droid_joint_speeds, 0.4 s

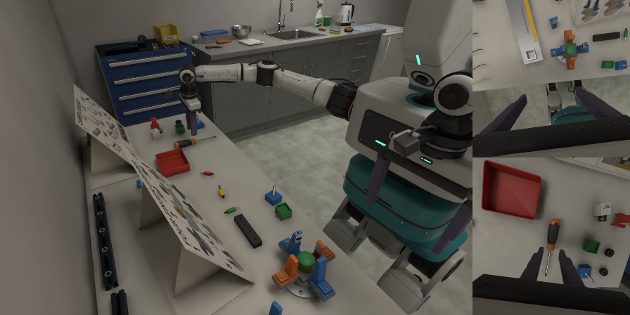R joints 109 78 -109 54 -94 88 -23, 393 -719 77, 0 -14 -99, -3 -99 14, 40. L joints 116 37 -74 124 -55 102 -86, 279 121 239, 0 0 -100, 0 -100 0, 128. Torso joints 280. Base. Camera 726 263 636, -40 -71 -57, -86 50 -2

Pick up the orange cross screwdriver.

[-0.26, -0.04, -0.03, -0.09, 0.14, -0.25, -0.02, 0.69, 0.00, 0.00, 0.00, 0.00, 0.00, 0.00, 0.00, 0.00, 0.000, 0.000, 0.000, 0.000]
